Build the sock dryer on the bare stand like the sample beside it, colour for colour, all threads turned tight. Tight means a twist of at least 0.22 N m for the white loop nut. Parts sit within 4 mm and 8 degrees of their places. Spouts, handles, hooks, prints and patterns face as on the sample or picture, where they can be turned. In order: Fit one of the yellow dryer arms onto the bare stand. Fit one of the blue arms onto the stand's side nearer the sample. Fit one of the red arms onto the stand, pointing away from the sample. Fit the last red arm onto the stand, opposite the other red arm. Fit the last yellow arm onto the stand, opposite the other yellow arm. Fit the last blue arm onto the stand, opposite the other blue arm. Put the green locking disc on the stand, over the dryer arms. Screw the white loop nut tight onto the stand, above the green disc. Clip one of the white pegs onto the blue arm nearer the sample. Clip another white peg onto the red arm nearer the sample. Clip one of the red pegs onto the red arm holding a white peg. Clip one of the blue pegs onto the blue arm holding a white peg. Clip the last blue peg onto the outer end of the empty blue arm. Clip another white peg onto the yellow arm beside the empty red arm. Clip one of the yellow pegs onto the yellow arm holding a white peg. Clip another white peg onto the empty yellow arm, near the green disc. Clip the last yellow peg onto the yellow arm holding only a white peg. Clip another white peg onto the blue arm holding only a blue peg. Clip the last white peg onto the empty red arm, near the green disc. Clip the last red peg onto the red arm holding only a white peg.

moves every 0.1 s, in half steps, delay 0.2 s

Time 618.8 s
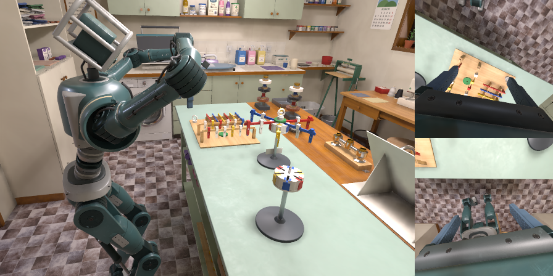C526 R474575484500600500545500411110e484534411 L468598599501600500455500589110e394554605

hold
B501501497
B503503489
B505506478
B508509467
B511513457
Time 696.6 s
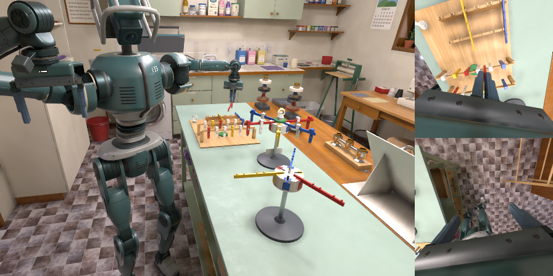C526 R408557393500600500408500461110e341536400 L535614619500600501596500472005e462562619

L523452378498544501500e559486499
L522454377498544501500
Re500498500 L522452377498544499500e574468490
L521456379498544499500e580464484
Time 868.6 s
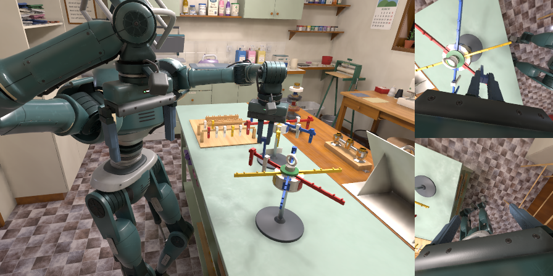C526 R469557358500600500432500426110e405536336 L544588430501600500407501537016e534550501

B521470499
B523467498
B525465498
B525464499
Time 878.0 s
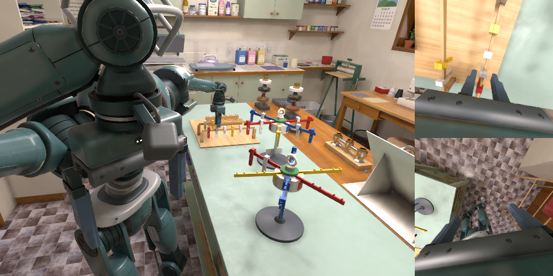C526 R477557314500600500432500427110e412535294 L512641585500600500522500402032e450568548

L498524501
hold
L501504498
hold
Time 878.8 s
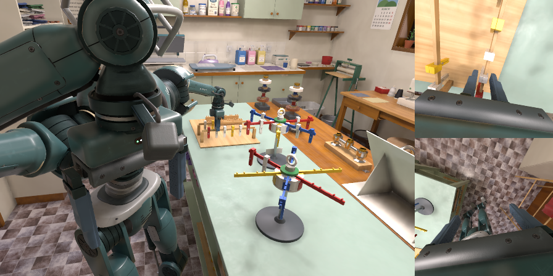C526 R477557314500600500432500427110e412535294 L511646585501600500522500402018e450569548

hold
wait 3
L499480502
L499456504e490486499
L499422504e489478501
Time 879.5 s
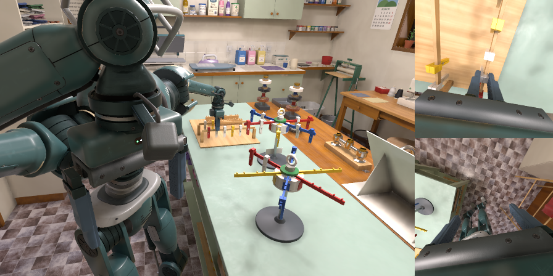C526 R477557314500600500432500427110e412535294 L511645585501600500522500402016e450569548

L498398501e484472497
L505396491499500502500
L512410474
L527424445
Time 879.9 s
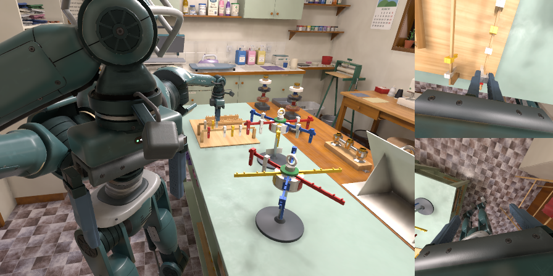C526 R477557314500600500432500427110e412535294 L511626586501600501522500402016e447563547

Re499500502 L540428422e500480500
L546430407e510488503
Re502504501 L547430403
L550428402498502499500e531484507
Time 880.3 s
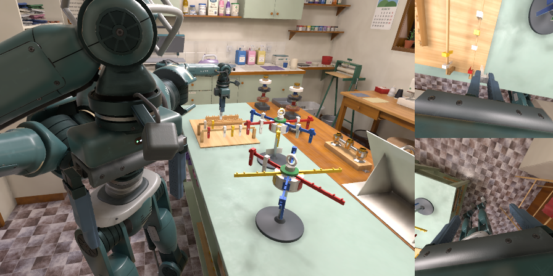C526 R477557314500600500432500427110e412535295 L518610571500600501522501402016e447558547

L550430402e541474508
L550432402500502500500e542458506
L550438400500502500500e551446503
L551456396e560460503
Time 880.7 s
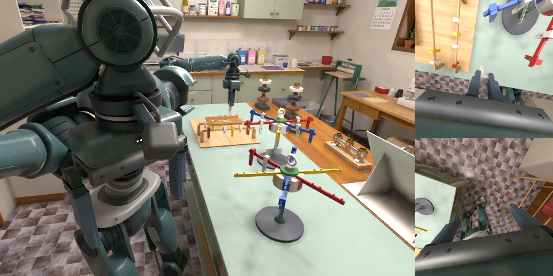C526 R477557314500600500432500427110e413536295 L529595550501600501521501402016e455553549

L554478393498502501500e576490506
L557494390498504499500e586510504
L559500386
L557500383498502499500
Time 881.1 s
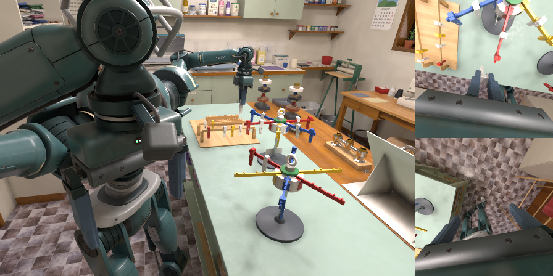C526 R477557314500600500432500427110e412536295 L540589528500600501519501402016e470549549

L558500381498502499500
L560502380498504499500
L560502380
L560502380500504500500e633552439
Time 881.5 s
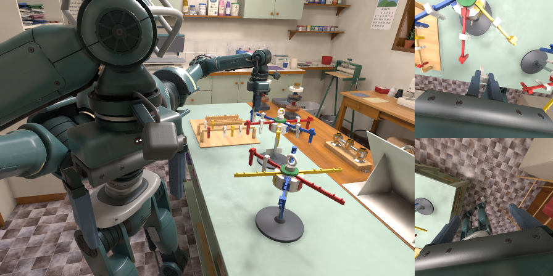C526 R477557314500600500432500427110e413536295 L552589503501600500517500401016e495556545

L558502381e621538427
L559500384e610528416
L559500384501502498500e596504414
L559502384e581480415
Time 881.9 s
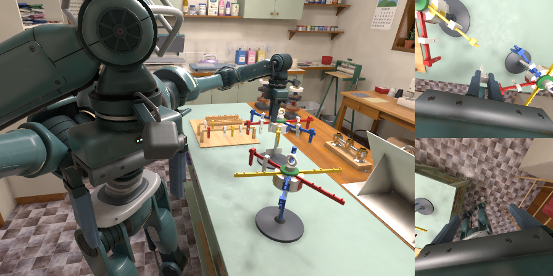C526 R477557314500600500432500427110e412536295 L564589478500600500516500401016e521564530

Re500500500 L559502386501502498500e568460416
L559504386e557452413
L559506386499502498500e553464403
L557510390e547478397
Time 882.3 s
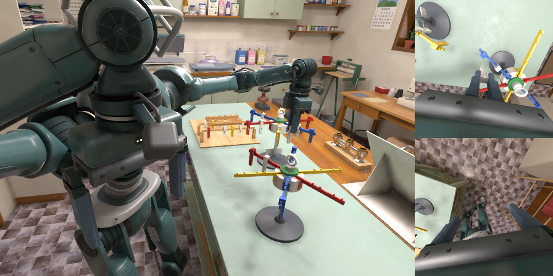C526 R477557314500600500432500427110e413536295 L577590453500600501514501401016e536558511

L553516397498502499500e539492397
L542516423
L525514449
L513510479
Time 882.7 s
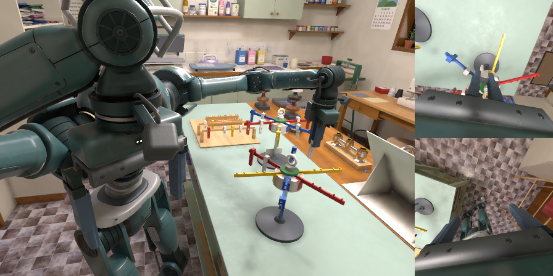C526 R477557314500600500432500427110e413536295 L587592432500600501513501401016e544555490

hold
L502502501
L500502500500502500500
hold
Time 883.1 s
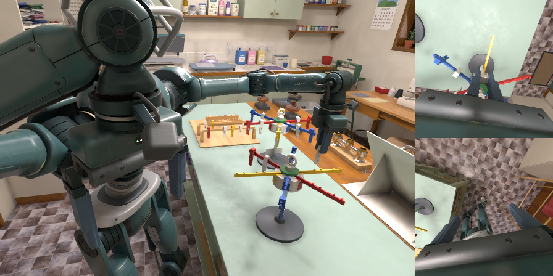C526 R477557314500600500432500427110e412536295 L589593429501600500513500401016e545555487

hold
L501522502
L502544501
L502556499
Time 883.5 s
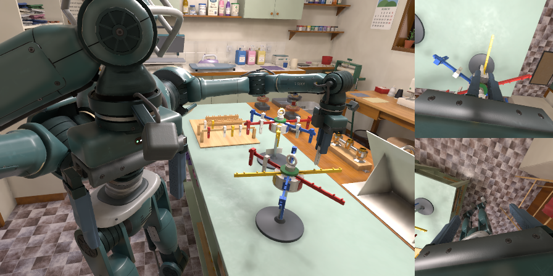C526 R477557314500600500432500427110e412536295 L589595429501600500512500401016e545556487

L502552494
L500544494
L500536494
L502526494
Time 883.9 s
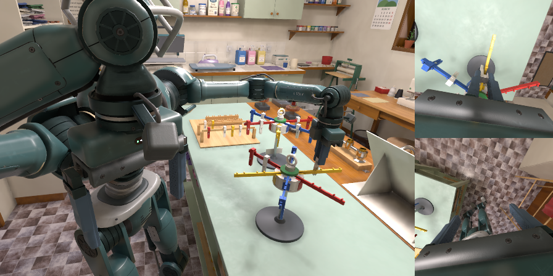C526 R477557314500600500432500427110e412536295 L589606429500600500512500401016e545561488

L501522498
L500518500
L498520501499500502500
L498522501
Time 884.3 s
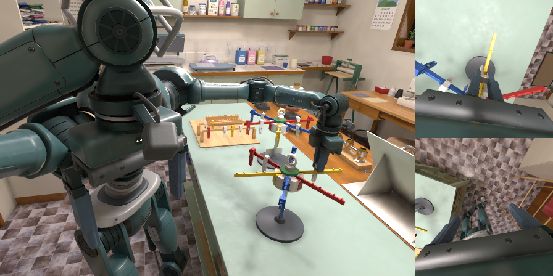C526 R477557314500600500432500427110e413536295 L590610428501600500512500401016e545563487

L498522501
L498518501
hold
hold
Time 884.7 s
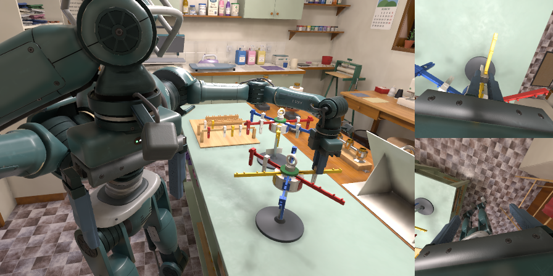C526 R477557314500600500432500427110e412536295 L589612428501600500512499401016e545564488

L498506501
L497502503500500500511
L497500503
L499498502
hold
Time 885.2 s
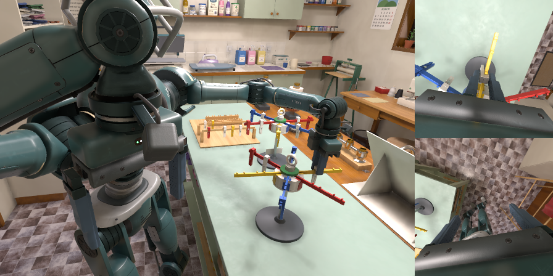C526 R477557314500600500432500427110e412536295 L589612429501600500512499401027e544564488

hold
hold
L500480500
L499460502
L497448512
